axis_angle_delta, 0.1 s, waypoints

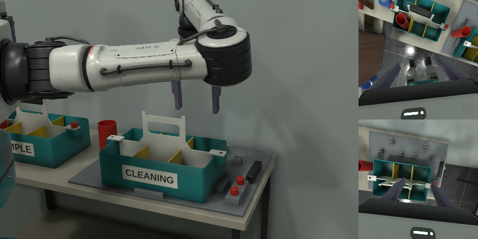R 303 -531 1052, 14 -6 -99, -44 -90 0, 88. L 369 -5 1147, 0 0 -100, 0 -100 0, 128. Base. Camera -713 -421 1376, 94 -6 -33, -7 -100 -2

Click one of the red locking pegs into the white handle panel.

right position: -1.1 -2.5 -1.2; rotation: -0.60 -0.79 -0.10 1.5; gripper: 4.8
base: 0.1 0.0 0.0
